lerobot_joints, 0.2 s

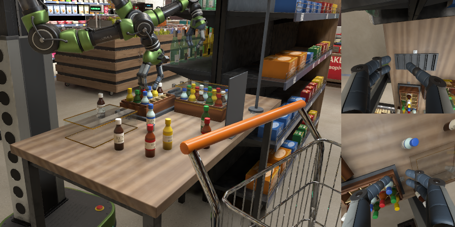R joints -29 12 93 19 -80 143, 493 35 992, -6 -15 -99, -38 -91 16, 32, tips 0 -25 145, 12 24 147, -12 24 147. L joints 48 30 84 29 -101 121, 483 618 1101, -15 5 -99, 93 -34 -16, 32, tips 0 26 145, 12 -24 147, -12 -24 147. Torso joints 788. Base. Camera 1004 -1033 1283, -35 88 -32, 93 37 3
{"right_j1.pos": -29.2, "right_j2.pos": 12.0, "right_j3.pos": 93.2, "right_j4.pos": 18.7, "right_j5.pos": -80.3, "right_j6.pos": 143.0, "right_grip.pos": 25, "right_thumb_x.pos": 0.0, "right_thumb_y.pos": -25.1, "right_thumb_z.pos": 145.5, "right_index_x.pos": 11.5, "right_index_y.pos": 24.1, "right_index_z.pos": 146.7, "right_middle_x.pos": -11.5, "right_middle_y.pos": 23.9, "right_middle_z.pos": 146.6, "left_j1.pos": 47.9, "left_j2.pos": 30.4, "left_j3.pos": 84.3, "left_j4.pos": 29.1, "left_j5.pos": -100.6, "left_j6.pos": 121.0, "left_grip.pos": 26, "left_thumb_x.pos": 0.0, "left_thumb_y.pos": 25.6, "left_thumb_z.pos": 145.4, "left_index_x.pos": 11.5, "left_index_y.pos": -23.8, "left_index_z.pos": 146.7, "left_middle_x.pos": -11.5, "left_middle_y.pos": -24.0, "left_middle_z.pos": 146.6, "t1.pos": 788.0, "forward.pos": 0.0, "left.pos": 0.0, "turn_left.pos": 0.0}

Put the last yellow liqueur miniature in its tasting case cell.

{"right_j1.pos": -21.6, "right_j2.pos": 14.9, "right_j3.pos": 89.5, "right_j4.pos": 22.3, "right_j5.pos": -83.4, "right_j6.pos": 132.9, "right_grip.pos": 25, "right_thumb_x.pos": 0.0, "right_thumb_y.pos": -25.0, "right_thumb_z.pos": 145.5, "right_index_x.pos": 11.5, "right_index_y.pos": 24.7, "right_index_z.pos": 146.5, "right_middle_x.pos": -11.5, "right_middle_y.pos": 24.5, "right_middle_z.pos": 146.6, "left_j1.pos": 47.9, "left_j2.pos": 30.4, "left_j3.pos": 84.4, "left_j4.pos": 29.1, "left_j5.pos": -100.7, "left_j6.pos": 121.0, "left_grip.pos": 26, "left_thumb_x.pos": 0.0, "left_thumb_y.pos": 25.9, "left_thumb_z.pos": 144.9, "left_index_x.pos": 11.5, "left_index_y.pos": -24.5, "left_index_z.pos": 146.6, "left_middle_x.pos": -11.5, "left_middle_y.pos": -23.6, "left_middle_z.pos": 146.5, "t1.pos": 788.0, "forward.pos": 0.0, "left.pos": 0.1, "turn_left.pos": 0.0}
